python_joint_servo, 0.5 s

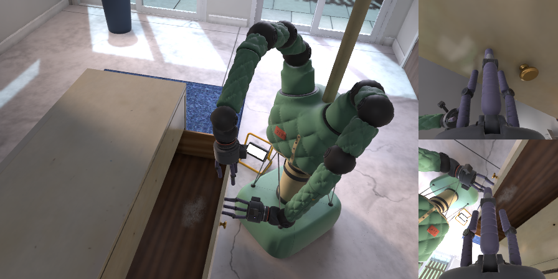R joints -25 55 15 56 -10 66 -74, 591 115 833, -11 12 -99, 96 26 -7, 52. L joints 31 61 70 36 -78 -73 -116, 549 73 577, 71 -71 0, 30 30 -90, 48. Torso joints 100. Camera 1101 679 1692, -44 -59 -68, -83 56 5
right.servo_j([-0.436, 0.952, 0.254, 0.984, -0.179, 1.153, -1.286])
right.gripper.move(0.052)
left.servo_j([0.539, 1.059, 1.215, 0.620, -1.360, -1.268, -2.019])
left.gripper.move(0.048)
torso.move(0.100)

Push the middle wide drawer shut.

right.servo_j([-0.437, 0.957, 0.250, 0.979, -0.177, 1.160, -1.287])
right.gripper.move(0.053)
left.servo_j([0.265, 1.321, 1.000, 0.440, -1.135, -1.151, -1.921])
